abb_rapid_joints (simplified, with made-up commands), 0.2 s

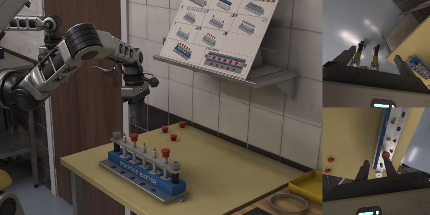R joints 18 131 -31 119 -64 68 96, 278 -473 185, 0 -11 -99, -100 -1 0, 40. L joints 118 5 -96 82 -62 90 -104, 401 -48 248, 0 0 -100, 0 -100 0, 110. Torso joints 434. Base. Camera -1106 -1205 757, 86 40 -32, 43 -90 0
T_ROB_R: MoveAbsJ [18.4,131.5,-30.7,118.8,-63.6,68.0,96.3], v10, fine, tool0;
T_ROB_R: g_MoveTo 40.4;
T_ROB_L: MoveAbsJ [117.8,4.8,-96.0,82.3,-62.2,90.5,-103.7], v10, fine, tool0;
T_ROB_L: g_MoveTo 110.0;
Set_torso [433.8];
Set_base [0.0,0.0,0.0];

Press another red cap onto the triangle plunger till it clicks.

T_ROB_R: MoveAbsJ [11.1,128.4,-23.9,116.0,-68.4,67.2,94.1], v200, fine, tool0;
T_ROB_L: MoveAbsJ [117.8,4.7,-96.0,82.2,-62.2,90.5,-103.7], v10, fine, tool0;
